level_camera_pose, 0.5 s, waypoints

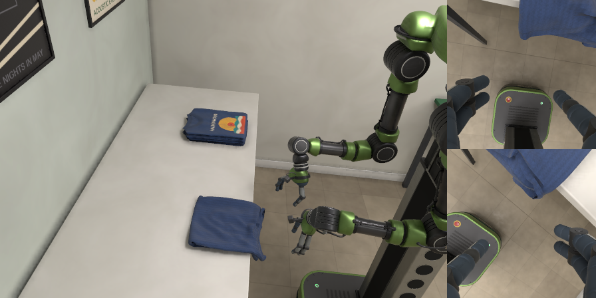R 331 1083 1146, -27 96 -1, -62 -17 77, 82, tips 0 -50 145, 12 49 147, -12 49 147. L 329 1083 902, -25 97 7, 4 -6 100, 81, tips 0 49 146, 12 -48 147, -12 -48 147. Base. Camera 1175, 3 59 80, 100 -5 0
R583771537473596499438483577082t500500500i500500500m500500500 L582771475475597507504494600081t500500500i500500500m500500500 B500500500

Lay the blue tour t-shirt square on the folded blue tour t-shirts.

R579774540459591493420468550082m500501500 L576774470463592512556512582081m500499500
